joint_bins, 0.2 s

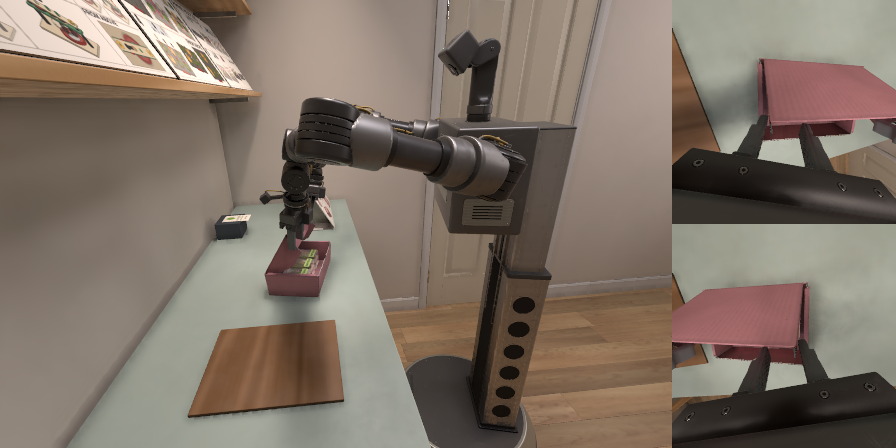R joints 104 8 -101 89 -68 8 -19, 561 -1 173, 13 21 -97, 24 -96 -17, 39. L joints 110 31 -111 105 -62 9 -23, 553 177 174, 15 -20 -97, -16 -97 17, 44. Torso joints 754. Base. Camera 277 968 552, 18 -91 -37, -98 -17 -5

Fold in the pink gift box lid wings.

127 129 125 137 130 126 113 86 127 128 126 134 128 128 109 124 128 128 128 128
